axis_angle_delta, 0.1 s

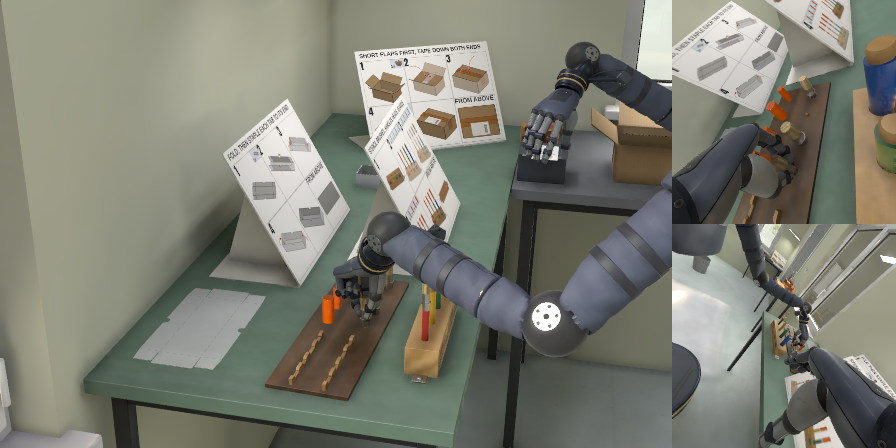R 370 -301 1023, 6 20 -98, 28 94 21, 96, tips 15 -12 123, 21 106 124, 4 106 125, -13 107 122, -28 104 102. L 625 138 837, 1 0 -100, -71 71 0, 6, tips 13 -38 123, 24 -57 124, 8 -60 124, -10 -40 60, -21 -40 54. Base. Camera 175 1544 1618, 31 -87 -38, -94 -34 0

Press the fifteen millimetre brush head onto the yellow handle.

right position: 0.0 0.0 0.0
left position: 0.0 0.0 1.6; rotation: -0.40 -0.91 0.12 0.1; gripper: 0.0; thumb: 0.6 -1.8 -0.7; index: -0.2 0.8 -0.3; middle: -0.2 1.0 -0.4; ring: 0.0 -0.1 -0.2; little: 0.0 -0.1 -0.2
base: 0.0 0.0 0.0
